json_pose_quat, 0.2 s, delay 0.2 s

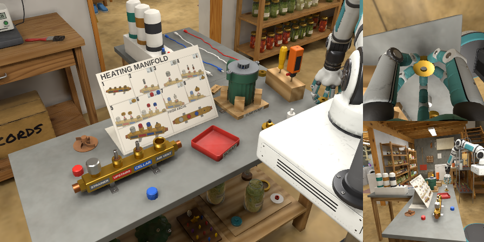R 441 -436 44, 3 -4 -100, -41 91 -5, 35, tips 0 -24 145, 24 -7 145, 16 21 145, -15 21 146, -24 -7 146. Base. Camera -231 634 783, 70 -41 -59, -53 -85 -4
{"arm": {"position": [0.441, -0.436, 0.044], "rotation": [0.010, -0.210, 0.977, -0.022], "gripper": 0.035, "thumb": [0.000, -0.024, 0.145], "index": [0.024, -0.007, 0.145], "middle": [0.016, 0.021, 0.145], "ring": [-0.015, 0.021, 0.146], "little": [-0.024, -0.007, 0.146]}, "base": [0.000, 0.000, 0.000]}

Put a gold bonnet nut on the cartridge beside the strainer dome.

{"arm": {"position": [0.442, -0.424, 0.141], "rotation": [0.046, -0.255, 0.961, -0.092], "gripper": 0.020, "thumb": [0.000, 0.002, 0.129], "index": [-0.012, 0.004, 0.120], "middle": [-0.007, -0.008, 0.120], "ring": [0.008, -0.011, 0.118], "little": [0.012, 0.004, 0.120]}}
